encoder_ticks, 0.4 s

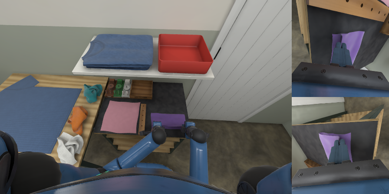R joints 7 -23 123 4 -67 -98, 416 -243 31, 56 0 -83, -83 0 -56, 3. L joints -53 -3 107 -27 -82 -39, 408 -49 32, 56 0 -83, 83 0 56, 2. Torso joints 619. Head 3 54. Camera 103 4 794, 58 3 -81, 5 -100 0
2129,1790,3453,2095,1284,938,3,1451,2012,3262,1744,1112,1604,2,619,2081,2667

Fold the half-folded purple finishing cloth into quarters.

2132,1779,3450,2098,1307,933,2,1443,2006,3259,1738,1118,1615,3,619,2083,2667
